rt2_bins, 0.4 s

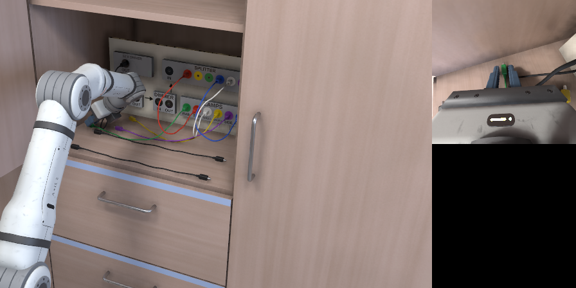R 699 240 23, 16 73 -67, 97 -22 0, 20. Base. Camera -530 -619 655, 85 31 -43, 36 -93 5

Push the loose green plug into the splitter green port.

0 128 130 124 128 128 128 209 128 128 128
